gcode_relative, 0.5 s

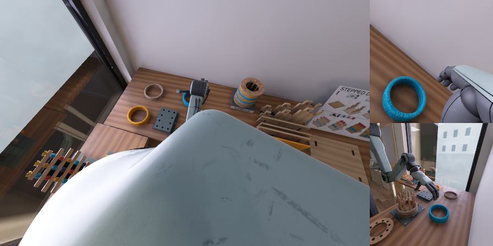R 276 -526 995, -1 -3 -100, 33 -94 2, 115, tips 20 -36 133, 27 147 134, 5 148 134, -16 148 130. Base. Head -57 64. Camera 63 -52 1672, 24 -37 -90, -84 -54 0

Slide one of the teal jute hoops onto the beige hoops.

G91 G1 X56.9 Y-60.9 Z-82.7 A0.8 B-0.5 C0.3 S115.2
